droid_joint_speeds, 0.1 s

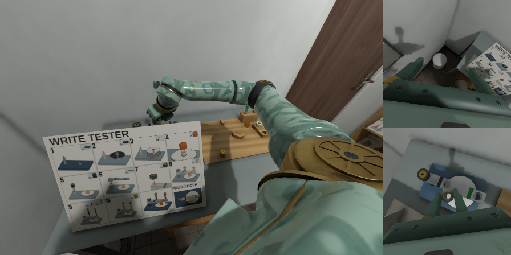R joints 86 56 -79 113 -147 87 30, 557 -256 158, 57 5 -82, 6 -100 -1, 29. L joints 67 119 -17 130 -87 87 0, 320 391 409, 68 -9 -73, -8 -100 5, 110. Torso joints 355. Base. Head -43 41. Camera 122 -58 501, 56 -52 -65, -68 -73 0

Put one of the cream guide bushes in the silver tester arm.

[0.03, -0.17, -0.04, -0.25, -0.02, -0.01, -0.10, 1.00, 0.00, 0.00, -0.01, 0.00, 0.00, 0.00, 0.00, 0.00, 0.000, 0.000, 0.000, 0.00, 0.00, 0.00]
